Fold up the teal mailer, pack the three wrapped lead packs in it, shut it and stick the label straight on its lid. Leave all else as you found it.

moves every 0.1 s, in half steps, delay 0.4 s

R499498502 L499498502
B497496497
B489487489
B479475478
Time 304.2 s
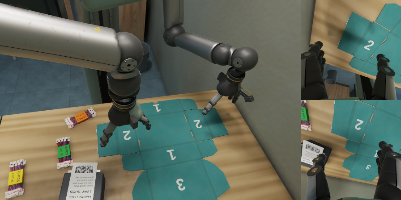C551 R490639327500600501582500557126t500425645i523574647m500574647r477574647e426539310 L583655372500600500418500443126t500576645i523426647m500426647r477426647e536626445

B470465469
B464460465
B464460465
B469464469
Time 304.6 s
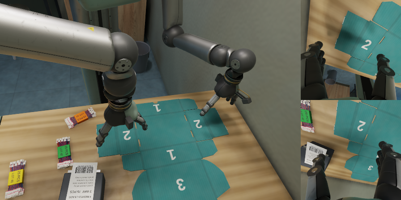C551 R481639326499600501584501554126t500425645i523574647m500574647r477574647e415539312 L575656369499600500416500446126t500576645i523426647m500426647r477426647e529626443

B476472475
B487485486
hold
hold
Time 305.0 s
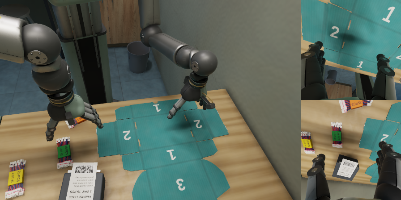C551 R443639329500600501589499545126t500425645i523574647m500574647r477574647e378539321 L541654362501600500411501455126t500576645i523426647m500426647r477426647e506626439

hold
hold
hold
hold
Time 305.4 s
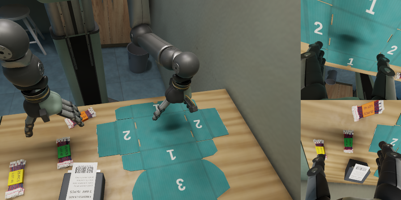C551 R437639329500600501590500543126t500425645i523574647m500574647r477574647e371539323 L536655360500600500410500457126t500576645i523426647m500426647r477426647e501626438

hold
hold
hold
hold
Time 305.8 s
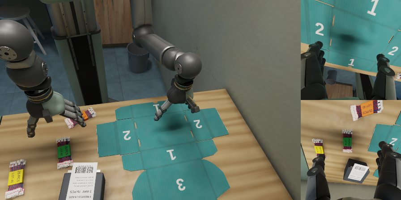C551 R437639330500600501590500543126t500425645i523574647m500574647r477574647e371539323 L535655360500600500410500457126t500576645i523426647m500426647r477426647e501626439

L499498502
L502492494497502495500
L511484478493506489500
L522474463489510482500
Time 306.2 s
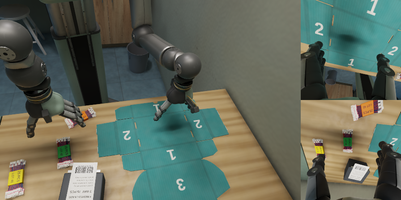C551 R437639329500600501590500543126t500425645i523574647m500574647r477574647e371539323 L535655360500600500410500457126t500576645i523426647m500426647r477426647e501626439

L529464446485512474500
L534452431480516469500
L535442421476522463500
L533434414473526460500
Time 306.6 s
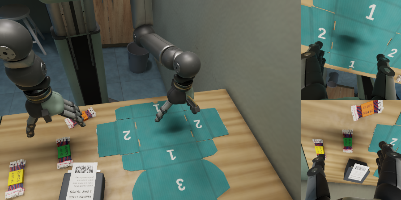C551 R437639329500600501590500543126t500425645i523574647m500574647r477574647e371539323 L538652355508600495408506461126t500576645i523426647m500426647r477426647e504625438

L528426410472528456500
L522424408470532453500
L514428414470538453500
L507434423472542456500
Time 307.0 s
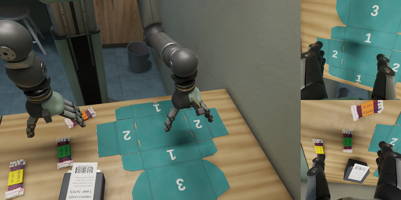C551 R437639329500600501590500543126t500425645i523574647m500574647r477574647e371539323 L546640337532592476407525473126t500576645i523426647m500426647r477426647e517621434

L502444434476542457500
L499460448481542461500
L501478463486544464500e572436516
L506496481491542468500e566436523
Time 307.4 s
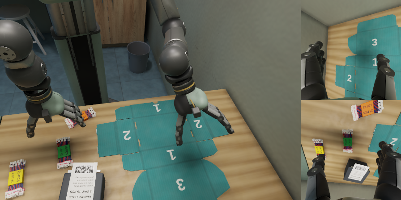C551 R437639329500600501590500543126t500425645i523574647m500574647r477574647e371539323 L549624317550569447416553489126t500576645i523426647m500426647r477426647e537610433

L513510498496540472500e565432528
L521524515501536477500e557432532
L527532527505532483500e550434534
L531534535508526488500e541442536
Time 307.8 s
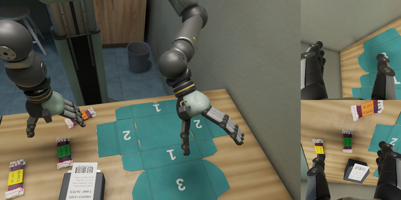C551 R437639329500600501590500543126t500425645i523574647m500574647r477574647e371539323 L550619308546549426433574506126t500576645i523426647m500426647r477426647e554595436

L535536542509522492500e534448533
L533534544508518494500e526454531
L529528540508514496500e519462527
L525522535507510498500e512472521
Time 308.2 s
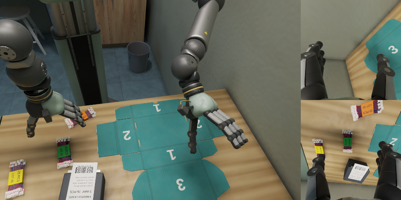C551 R437639329500600501590500543126t500425645i523574647m500574647r477574647e371539323 L556625312534545418447582523126t500576645i523426647m500426647r477426647e566581443

L516516528506506500500e509482513
L507508517e505490506
L502504507
hold
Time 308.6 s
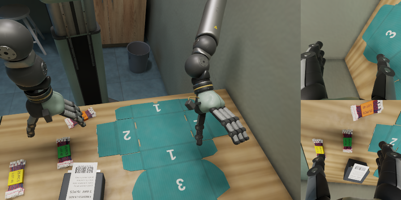C551 R437639330500600501590500543126t500425645i523574647m500574647r477574647e371539323 L562632320527549417453582533126t500576645i523426647m500426647r477426647e570572450

hold
hold
hold
hold
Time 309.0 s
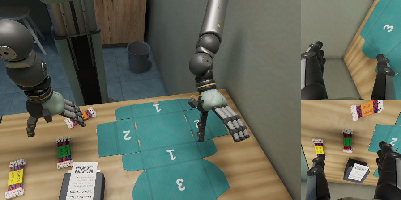C551 R437639329500600501590500543126t500425645i523574647m500574647r477574647e371539323 L564634322526550417453581535126t500576645i523426647m500426647r477426647e571571451

L497496501
L495494503
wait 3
R497498501
R497496501e500504500 L497496501e501506498
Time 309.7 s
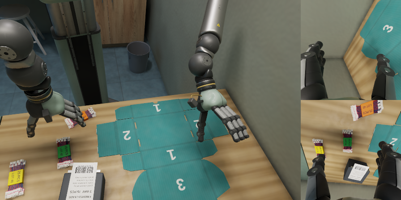C551 R437639329500600501590500543126t500425645i523574647m500574647r477574647e371539323 L563633322526550418453581535126t500576645i523426647m500426647r477426647e571570452

Re497508501 Le503512499
Re497512501 Le504516501
Re497514501 Le504518501
R497500501e499514502 L499498502e504518501
Re500512500 L499500502e503514499
Le501508498
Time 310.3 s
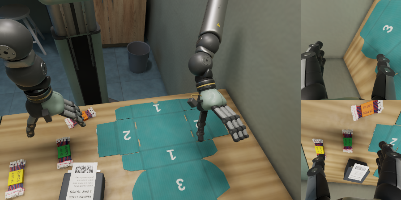C551 R437639330500600501590500543126t500425645i523574647m500574647r477574647e370540324 L563633322526550417453581535126t500576645i523426647m500426647r477426647e572572452

L497498501
hold
hold
Li500499500r500499500
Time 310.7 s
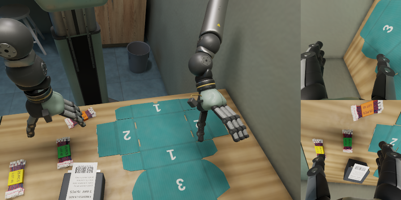C551 R437639330500600501590500543126t500425645i523574647m500574647r477574647e369543324 L563633323526550418453581535126t500576645i523426647m500426647r477426647e572575453

Li500494497r500494497
Li500484492r500484492
Li500480488r500480488
Li500482489r500482489
Li500487491r500487491
Li500491493r500491493
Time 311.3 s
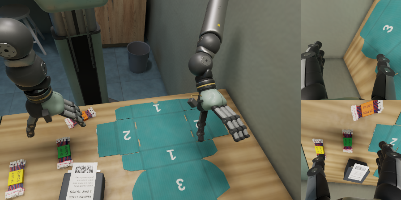C551 R437639330500600501590500543126t500425645i523574647m500574647r477574647e369543324 L563633322526550418453581535126t500576645i523419644m500426647r477419644e572575453

hold
hold
Ri500501500r500501500
Ri500507497r500507497
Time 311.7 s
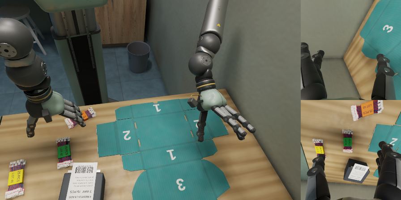C551 R437639330500600501590500543126t500425645i523574647m500574647r477574647e369543324 L563633322526550418453581535126t500576645i523400631m500426647r477400631e572575453

Ri500516492r500516492
Ri500518490r500518490
Ri500519487r500519487
Ri500514490r500514490
Ri500510493r500510493
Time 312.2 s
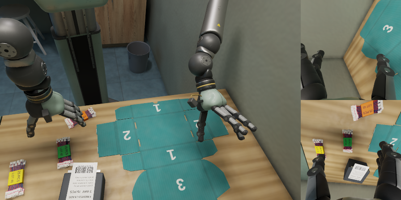C551 R437639330500600501590500543126t500425645i523578645m500574647r477578645e369543324 L563633322526550418453581535126t500576645i523398629m500426647r477398629e572575453

Ri500505496r500505496
hold
R502500501t500503500m500498500 L499498502503502497500t500498500m500503500
R511504499t500506500m500494500e513496498 L501504504509508492500t500494500m500506500
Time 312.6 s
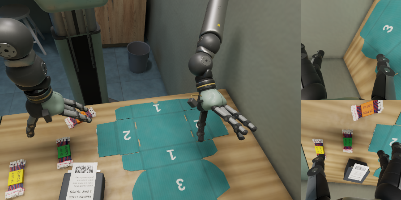C551 R437639330500600501590500543126t500424645i523599632m500574647r477600632e369543324 L563633322526550418453581535126t500576645i523398629m500426647r477398629e572575453

R520510498501502498500t500509500m500491500e528492498 L504510508516514488500t500491500m500509500
R528516496501504498500t500510500m500490500e537492497 L507516511522518482500t500490500m500510500
R535518494501504498500t500510500m500490500 L507518511527524479500t500490500m500510500
R537520495501504496500t500508500m500490500 L507526513530528478500t500492500m500510500
